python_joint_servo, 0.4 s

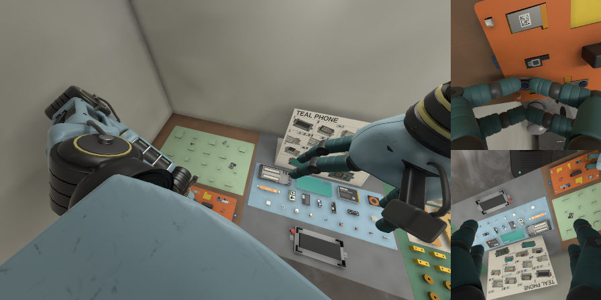R joints 120 31 -79 121 126 -98 5, 280 -54 488, 0 0 -100, 0 100 0, 112, tips 19 -66 131, 19 66 131, -19 66 131, -19 -66 131. L joints 48 79 -121 133 -145 55 -9, 125 275 37, -17 -1 -98, 10 -99 -1, 7, tips 19 11 110, 19 -13 110, -19 -6 107, -19 6 107. Torso joints 885. Base. Camera 108 43 718, 44 32 -84, 60 -80 0
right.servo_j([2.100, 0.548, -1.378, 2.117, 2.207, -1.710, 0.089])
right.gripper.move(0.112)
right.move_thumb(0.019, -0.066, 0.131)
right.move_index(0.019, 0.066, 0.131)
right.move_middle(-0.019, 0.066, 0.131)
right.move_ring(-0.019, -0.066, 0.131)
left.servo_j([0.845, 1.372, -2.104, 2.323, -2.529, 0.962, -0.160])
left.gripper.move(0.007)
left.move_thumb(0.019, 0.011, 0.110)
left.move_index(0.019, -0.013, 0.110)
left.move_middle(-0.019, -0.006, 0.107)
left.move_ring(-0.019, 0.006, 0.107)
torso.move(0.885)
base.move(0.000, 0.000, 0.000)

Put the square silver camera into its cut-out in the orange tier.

left.servo_j([0.764, 1.345, -2.108, 2.337, -2.629, 0.922, 0.166])
left.gripper.move(0.000)
left.move_thumb(0.019, 0.005, 0.106)
left.move_index(0.019, -0.004, 0.104)
left.move_middle(-0.019, -0.001, 0.105)
left.move_ring(-0.019, 0.002, 0.105)
